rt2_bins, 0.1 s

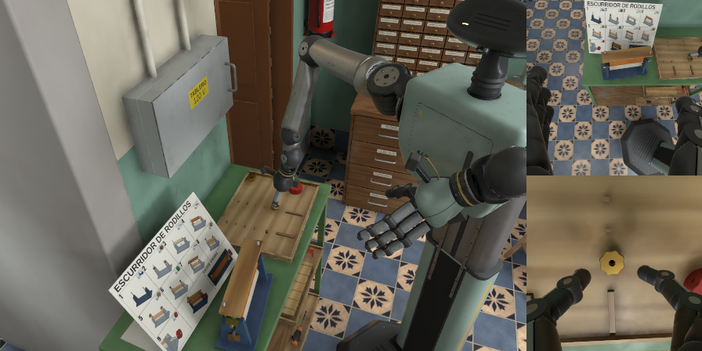R 222 -576 66, 14 -23 -96, -75 -66 5, 48, tips 0 -34 145, 23 103 129, 0 32 146, -23 100 132. L 414 89 622, 40 -62 -68, -85 -53 -2, 126, tips 0 76 145, 23 -74 147, 0 -74 147, -23 -74 147. Base. Camera 890 467 1195, -39 -67 -63, -85 53 -3

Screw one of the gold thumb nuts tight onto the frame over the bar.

0 128 127 123 128 128 128 159 128 129 128 128 128 128 128 127 128 128 128 128 128 128 128 128 128 128 0 128 128 128 128 128 128 128 128 128 128 128 128 128 128 128
